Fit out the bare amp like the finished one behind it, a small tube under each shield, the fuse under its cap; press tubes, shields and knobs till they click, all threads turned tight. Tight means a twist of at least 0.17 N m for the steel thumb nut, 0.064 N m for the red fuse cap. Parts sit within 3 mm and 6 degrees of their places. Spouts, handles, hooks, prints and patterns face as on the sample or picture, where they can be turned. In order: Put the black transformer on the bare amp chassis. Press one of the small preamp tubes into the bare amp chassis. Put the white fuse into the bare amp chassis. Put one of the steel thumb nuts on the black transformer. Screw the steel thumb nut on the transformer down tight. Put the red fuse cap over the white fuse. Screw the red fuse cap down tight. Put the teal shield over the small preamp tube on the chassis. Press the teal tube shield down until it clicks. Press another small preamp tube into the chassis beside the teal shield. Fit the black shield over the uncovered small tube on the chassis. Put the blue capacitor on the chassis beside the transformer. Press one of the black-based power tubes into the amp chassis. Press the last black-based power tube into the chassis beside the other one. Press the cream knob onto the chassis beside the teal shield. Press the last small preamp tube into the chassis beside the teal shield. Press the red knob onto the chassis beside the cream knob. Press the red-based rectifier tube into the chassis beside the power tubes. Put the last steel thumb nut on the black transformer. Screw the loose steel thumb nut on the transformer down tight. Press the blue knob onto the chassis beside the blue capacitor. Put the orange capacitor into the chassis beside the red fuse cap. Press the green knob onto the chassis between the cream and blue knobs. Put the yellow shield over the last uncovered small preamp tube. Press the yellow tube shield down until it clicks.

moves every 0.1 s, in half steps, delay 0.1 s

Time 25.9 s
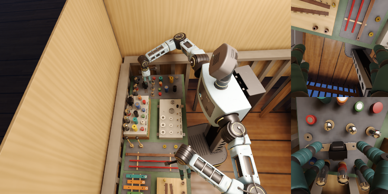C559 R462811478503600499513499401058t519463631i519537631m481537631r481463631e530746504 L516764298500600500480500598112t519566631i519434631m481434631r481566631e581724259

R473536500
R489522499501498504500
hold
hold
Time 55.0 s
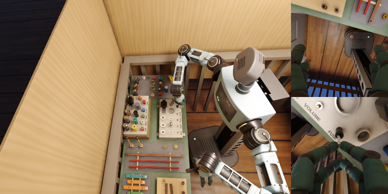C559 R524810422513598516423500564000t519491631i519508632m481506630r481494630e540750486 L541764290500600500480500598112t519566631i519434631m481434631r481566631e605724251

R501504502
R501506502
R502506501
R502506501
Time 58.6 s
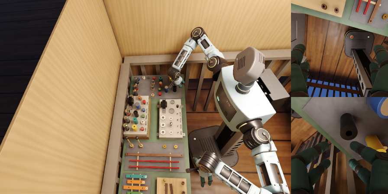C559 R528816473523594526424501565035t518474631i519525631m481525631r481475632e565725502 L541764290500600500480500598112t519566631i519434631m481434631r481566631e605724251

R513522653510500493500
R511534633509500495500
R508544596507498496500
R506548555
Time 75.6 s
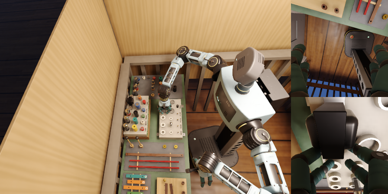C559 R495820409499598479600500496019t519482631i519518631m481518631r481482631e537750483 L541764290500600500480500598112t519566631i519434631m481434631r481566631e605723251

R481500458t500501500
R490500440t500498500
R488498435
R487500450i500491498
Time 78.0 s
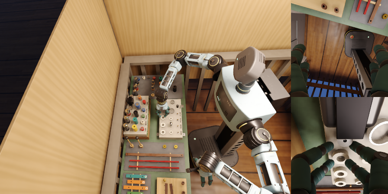C559 R492820400499598479600500496022t518483631i519520631m481518631r481482631e532754476 L541764290500600500480500598112t519566631i519434631m481434631r481566631e605723251

R541500517i500497499
R524498545
R512498561i500501500
R507500565t501502500
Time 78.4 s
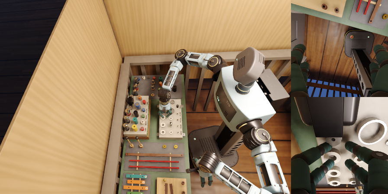C559 R497820403499598478600501496025t517476632i519517631m481518631r481482631e535752480 L541764290500600500480500598112t519566631i519434631m481434631r481566631e605723251

R487502554t501506499
R466500527t501509498
R465498488
R478498456t500501500e467512462
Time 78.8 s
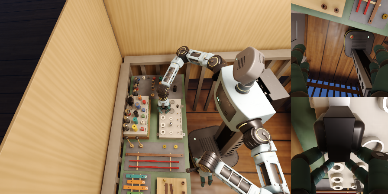C559 R493820409499598478600500496019t518483630i519518631m481518631r481482631e536751482 L541764291500600500480500598112t519566631i519434631m481434631r481566631e605723251

R490500438
R494498433t500499501
R515498445i500492499
R539500478i500490498
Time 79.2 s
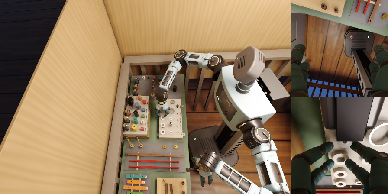C559 R492820400499598479600500496022t518482631i519521632m481518631r481482631e532754476 L541764290500600500480500598112t519566631i519434631m481434631r481566631e605723251

R541498517i500496499
R525498547i500499500
R513498563i500501500
R508502567
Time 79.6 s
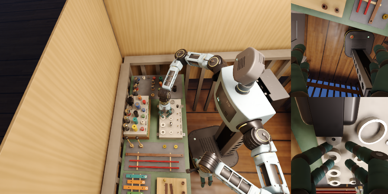C559 R497820403499598478600501496024t517477633i519517631m481518631r481482631e535752480 L541764290500600500480500598112t519566631i519434631m481434631r481566631e605724251

R487502552t501506498
R465500523t501508497
R465498488t501505498
R481498458t500501500
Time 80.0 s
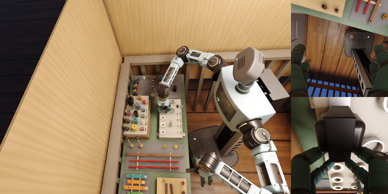C559 R493820409499598479600500496019t519483630i519518631m481518631r481482631e536751482 L541764291500600500480500598112t519566631i519434631m481434631r481566631e605724251

R490498440t500499501
R492498433
R514498450i500491498
R540500479i500490498
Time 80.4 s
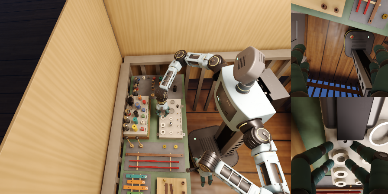C559 R492820400499598479600500496022t519482631i519521631m481518631r481482631e532754476 L541764290500600500480500598112t519566631i519434631m481434631r481566631e605723251

R543500516i500496499
R525498547i500499500
R513498563i500501501
R507500565
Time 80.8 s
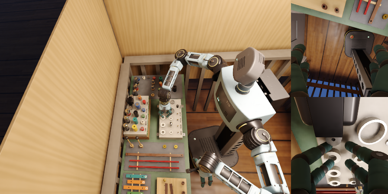C559 R496820403499598478600501496024t517477633i519517631m481518631r481482631e535752480 L541764290500600500480500598112t519566631i519434631m481434631r481566631e605724251

R488502550t501506498i500501500
R465500523t501509497
R465498488e473504473
R479498458t500501500
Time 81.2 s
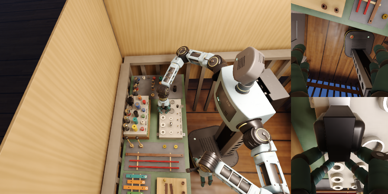C559 R493820409499598478600500496018t519483630i519518631m481518631r481482631e536751482 L541764291500600500480500598112t519566631i519434631m481434631r481566631e605724251

R490500440t500499501
R488498435t500498501
R488498447i500491498
Ri500490498
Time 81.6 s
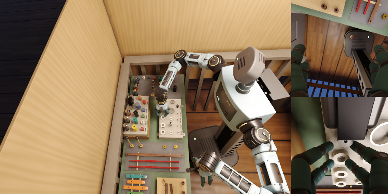C559 R491820400499598479600500496023t519482631i519521631m481518631r481482631e531753475 L541764290500600500480500598112t519566631i519434631m481434631r481566631e605724251

Ri500496499
Ri500499500
Ri500501501
hold
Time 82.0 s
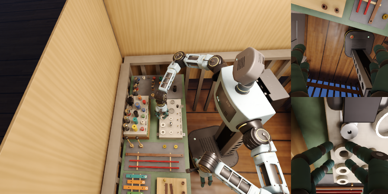C559 R491820398499598479600500496019t519482631i519517631m481518631r481482631e531754474 L541764290500600500480500598112t519566631i519434631m481434631r481566631e605724251

hold
R528500502
R551500510
R546500528
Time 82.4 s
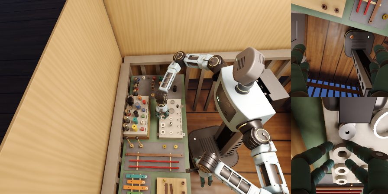C559 R494820399499598479600500496020t519482631i519518631m481518631r481482631e532754476 L541764290500600500480500598112t519566631i519434631m481434631r481566631e605724251

R525498547
R512498561
R510500566t501495499i500506499m500506500r500494500
R497502559t502496499i500506500
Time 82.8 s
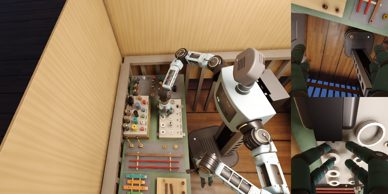C559 R497820405499598479600501497028t517474633i519519631m481519631r481481631e536751482 L541765288500600500479500598112t519566631i519434631m481434631r481566631e605724251

R488500535502500499500t502501498
R484500495500486500500t501501499r500497500
R489498464502470499500t500501500
R497498461500458500500
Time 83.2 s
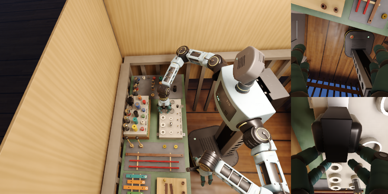C559 R495820408501598479600500503032t519475631i519524631m481524631r481476631e536751482 L541764291500600500480500598112t519566631i519434631m481434631r481566631e605724251

R503498476500456500500
R506498494501468502500
R507498502
hold
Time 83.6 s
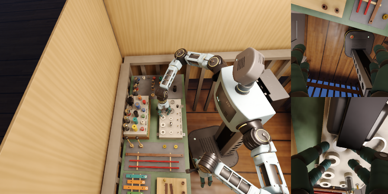C559 R496820405504598480597500522032t518476631i519524631m481524631r481476631e534752479 L541764290500600500480500598112t519566631i519434631m481434631r481566631e605724251

R502500501500498500500
hold
hold
hold
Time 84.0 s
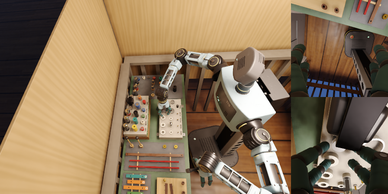C559 R496820405505598480597500523032t518476631i519524631m481524631r481476631e534752479 L541764290500600500480500598112t519566631i519434631m481434631r481566631e605724251

R500498500500512500500
R498498501500524500500
R498498501500532500500
R498498501500534500500t500505500i500494500m500495500r500505500
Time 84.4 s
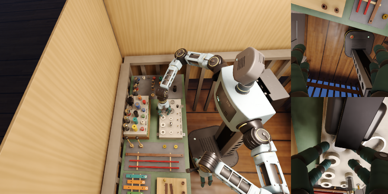C559 R495820404503598480599500513032t518476631i519524631m481524631r481476631e534752479 L541764290500600500480500598112t519566631i519434631m481434631r481566631e605724251

R500500500500524500500
R500502500t500505500i500494500m500495500
Rt500502500i500499500m500498500
R500504500t500507497i500487495m500488496r500512496
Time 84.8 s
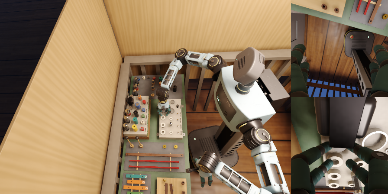C559 R495820404501598479600500503022t518481631i519519632m481519631r481481631e534752480 L541764290500600500480500598112t519566631i519434631m481434631r481566631e605724251

Rt500517493i500473487m500475488r500525488
Rt500522489i500465479m500468481r500532481
Rt500519491i500468482m500478487r500522487
R501500502498502501500t500519492i500469484m500484492r500516492
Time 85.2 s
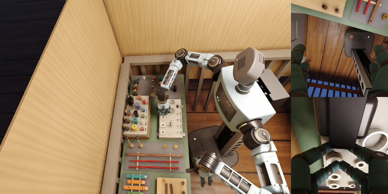C559 R495821404501598480600500503017t518484629i519517630m481505625r481495625e534752479 L541764290500600500480500598112t519566631i519434631m481434631r481566631e605724251

R501498502498512501500t500517493i500471485m500486493r500514493
R498498501500524500500t500521491i500466481m500481489r500519489
R498500501500534500500t500530482i500454465m500469475r500531475
R496500501500538500500t500532481i500453463m500468472r500533473
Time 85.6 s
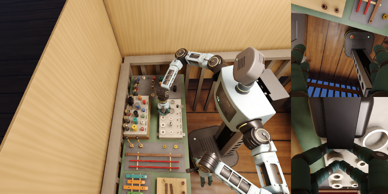C559 R494821404499598479600500492016t518484629i519517630m481505626r481495626e535753480 L541764290500600500480500598112t519566631i519434631m481434631r481566631e605724251

R497500503500538500500i500453462m500467472r500533472
R497498503500538500500
R497498503500538500500
R497500503500536500500
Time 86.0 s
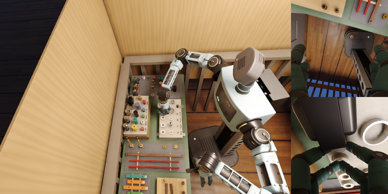C559 R494821405495598480596500474016t518484629i519516630m481504626r481495626e535753480 L541764290500600500480500598112t519566631i519434631m481434631r481566631e605724251

R499500502501526502500
hold
hold
hold
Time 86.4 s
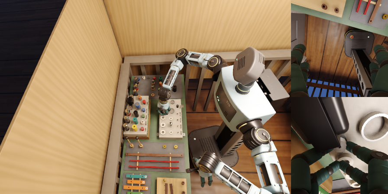C559 R493821405492598481592500460016t518484629i519516630m481504626r481495626e536754480 L541764290500600500480500598112t519566631i519434631m481434631r481566631e605724251

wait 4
R503500503
hold
hold
R503498503500496500500t500525487i500461475m500474481r500526481
R503496503500492500500t500509497i500485494m500490495r500510495
R502496501500490500500t500499500i500501500m500501500r500499500
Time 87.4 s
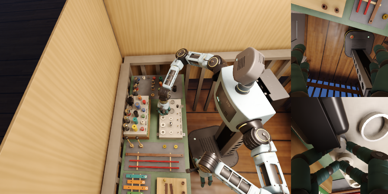C559 R493821405492598481592500461016t518484629i519516630m481505626r481495626e536753480 L541764290500600500480500598112t519566631i519434631m481434631r481566631e605724251

R504496501500486500500e493490498
R506496500500472500500t500498500i500502500m500502500r500498500
R508496500500454500500t500497500i500503500m500504500r500496500
R509498501500442500500t500494500i500505500m500511502r500489502
